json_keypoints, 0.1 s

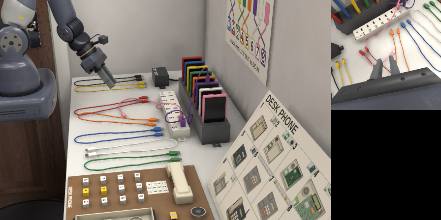R 369 -12 912, 54 -20 -82, -28 -96 5, 22. Base. Camera 312 -1496 1535, 14 88 -44, 99 -17 -1
{"arm": {"points": [303.5, 11.4, 1009.7, 374.6, 7.8, 910.8, 363.1, -32.2, 912.8]}, "base": [0.0, 0.0, 0.000]}

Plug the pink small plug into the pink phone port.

{"arm": {"points": [311.3, 16.0, 995.7, 387.6, -6.0, 903.4, 367.0, -42.2, 904.4]}, "base": [0.0, 0.1, 0.000]}
